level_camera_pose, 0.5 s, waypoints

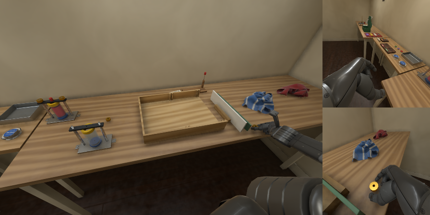R 570 563 502, -27 74 62, 91 0 41, 25, tips 15 19 125, 15 74 125, 6 44 74, -10 40 66, -22 39 60. L -593 340 87, -10 71 70, 99 0 14, 40, tips 15 -8 124, 15 -84 125, 6 -43 74, -10 -40 66, -21 -39 59. Base. Head -27 39. Camera 579, 0 64 77, 100 0 0
R642641375473574562591500541025t500500500i500500500m500500500r500500500l500500500 L352585272490571570599500514040t500500500i500500500m500500500r500500500l500500500 B500500500 E500500

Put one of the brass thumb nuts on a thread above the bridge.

R642641376473574562591500540020t500507500i500496500m500499500 L352585272490571570599499514041 E501500
